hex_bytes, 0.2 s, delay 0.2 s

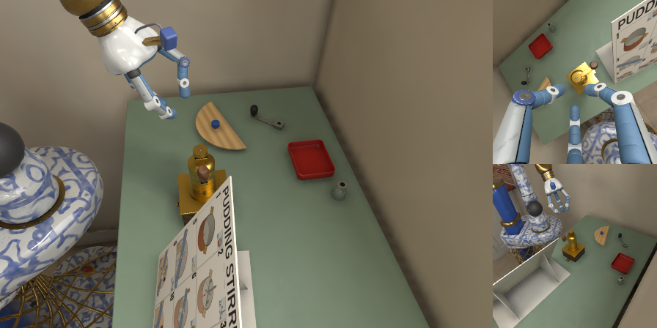R -114 380 468, 44 90 0, -75 37 -55, 35, tips 0 -26 146, 22 13 147, -22 13 147. Base. Camera 699, 3 75 66, 100 -4 0

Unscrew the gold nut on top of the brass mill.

8417909346B4746881BFD800800800800800800800800800800800800
